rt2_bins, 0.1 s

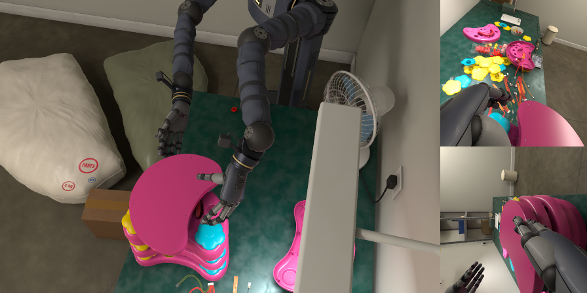R 646 332 322, 3 95 30, 81 15 -56, 30, tips 55 104 75, 27 143 97, 4 153 102, -18 145 98, -40 122 85. L 712 571 375, 61 -43 -66, -39 -89 23, 96, tips 15 12 123, 21 -106 124, 4 -106 126, -13 -107 122, -28 -104 102. Camera 883 983 1303, -26 -48 -84, -85 52 -3

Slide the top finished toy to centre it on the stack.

0 128 129 128 128 128 128 176 128 128 128 128 128 128 128 128 128 128 128 128 128 128 128 128 128 128 128 128 128 0 128 128 128 128 128 128 128 128 128 128 128 128 128 128 128
